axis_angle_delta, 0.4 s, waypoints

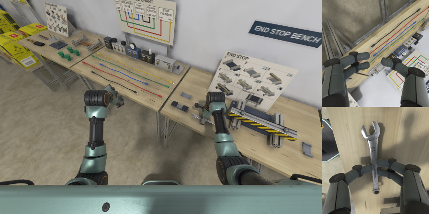R 529 -279 872, 7 -4 -100, 89 -45 9, 7, tips 0 -14 130, 12 10 131, -12 10 131. L 592 250 1037, 70 2 -72, 61 50 61, 23, tips 0 21 130, 12 -19 131, -12 -19 130. Base. Head 0 54. Camera 127 0 1572, 58 0 -81, 0 -100 0

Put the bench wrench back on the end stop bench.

right position: 0.0 0.0 -1.2; rotation: 0.01 -1.00 -0.03 0.4; gripper: 0.0; thumb: 0.0 1.0 -0.6; index: 0.0 -0.9 -0.6; middle: 0.0 -1.0 -0.6
left position: 0.0 0.0 0.0; rotation: 0.94 -0.32 -0.11 0.1; thumb: 0.0 0.0 0.0; index: 0.0 0.0 0.0; middle: 0.0 0.0 0.0
base: 0.0 0.0 0.0
head: -0.1 -0.1
